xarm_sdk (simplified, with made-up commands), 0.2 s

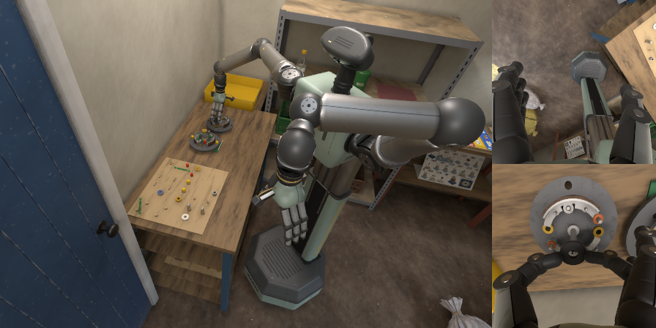R 123 -784 122, 0 0 -100, 73 68 0, 27, tips 0 -24 129, 23 84 143, 0 21 130, -23 83 143. L 493 265 546, 0 0 -100, 0 -100 0, 126, tips 0 76 145, 23 -74 147, 0 -74 147, -23 -74 147. Base. Camera 821 558 1135, -41 -59 -70, -86 51 8
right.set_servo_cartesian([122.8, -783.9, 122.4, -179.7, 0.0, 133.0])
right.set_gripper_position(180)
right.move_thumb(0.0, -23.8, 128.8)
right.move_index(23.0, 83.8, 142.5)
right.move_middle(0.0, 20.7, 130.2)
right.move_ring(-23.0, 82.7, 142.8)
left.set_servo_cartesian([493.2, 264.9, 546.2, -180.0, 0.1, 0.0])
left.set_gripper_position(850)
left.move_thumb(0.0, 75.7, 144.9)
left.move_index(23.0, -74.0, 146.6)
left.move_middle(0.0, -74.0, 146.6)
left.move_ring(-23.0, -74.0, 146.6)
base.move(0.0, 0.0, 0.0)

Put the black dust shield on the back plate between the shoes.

right.set_servo_cartesian([121.9, -784.1, 119.7, -180.0, -0.1, 133.0])
right.set_gripper_position(83)
right.move_thumb(0.0, -20.7, 127.4)
right.move_index(23.0, 83.9, 142.5)
right.move_middle(0.0, 14.9, 128.0)
right.move_ring(-23.0, 82.4, 142.9)
left.set_servo_cartesian([493.1, 265.1, 546.2, -180.0, 0.1, 0.0])
